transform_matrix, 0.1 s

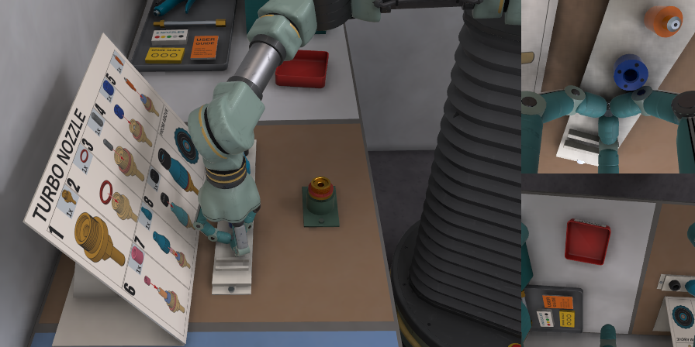R 446 81 1057, 0 0 -100, 0 100 0, 142, tips 0 -82 147, 71 41 147, -71 41 147. L 432 577 789, 0 0 -100, -21 -98 0, 5, tips 0 11 132, 9 -5 132, -9 -5 132. Base. Camera 79 1107 1526, 36 -64 -68, -89 -46 -4
right matrix: -1.000 0.002 -0.003 0.446 0.002 1.000 -0.001 0.081 0.003 -0.001 -1.000 1.057; gripper: 0.142; thumb: 0.000 -0.082 0.147; index: 0.071 0.041 0.147; middle: -0.071 0.041 0.147
left matrix: 0.977 -0.212 -0.001 0.432 -0.212 -0.977 0.001 0.577 -0.001 -0.001 -1.000 0.789; gripper: 0.005; thumb: 0.000 0.011 0.132; index: 0.009 -0.005 0.132; middle: -0.009 -0.005 0.132
base: 0.000 0.000 0.000

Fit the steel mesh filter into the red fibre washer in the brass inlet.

right matrix: -1.000 0.002 -0.002 0.446 0.002 1.000 -0.001 0.081 0.002 -0.001 -1.000 1.057
left matrix: 0.977 -0.212 -0.001 0.432 -0.212 -0.977 0.000 0.576 -0.001 0.000 -1.000 0.795; gripper: 0.000; thumb: 0.000 0.009 0.130; index: 0.006 -0.004 0.131; middle: -0.006 -0.003 0.131
